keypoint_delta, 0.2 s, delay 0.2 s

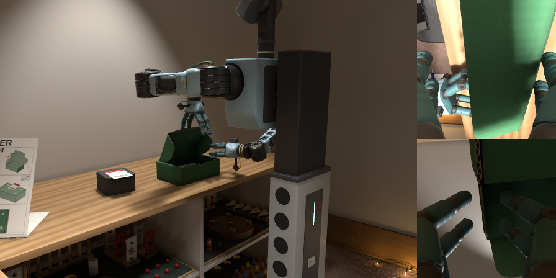R 28 351 1641, -81 8 58, -58 -5 -81, 29, tips 18 -23 131, 19 22 131, -19 23 131, -19 -24 131. L -56 257 1569, 4 100 -4, -71 6 70, 112, tips 19 66 131, 19 -66 131, -19 -67 131, -19 66 131. Base. Camera 1230, 0 18 98, 100 0 0

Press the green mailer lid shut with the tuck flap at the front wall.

R530456502550578515530580520t500500500i500501499m500500500r500501500 L498495493512507488512490490t500499500i500500500m500501500r500500500 B500500500
